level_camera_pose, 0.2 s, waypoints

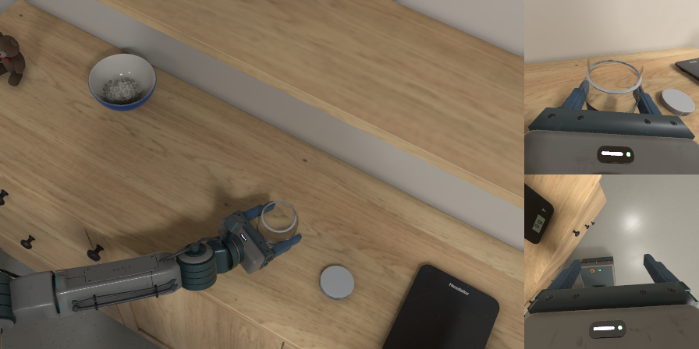R 380 952 31, 0 100 0, 26 0 -97, 110. L 108 1131 558, 78 27 57, 59 1 -81, 77. Camera 2036, 5 86 51, 100 -6 0
R595738258500600500526500403110 L527783389578527557559501419077

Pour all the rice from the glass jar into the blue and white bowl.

L527785389578527557559501419067
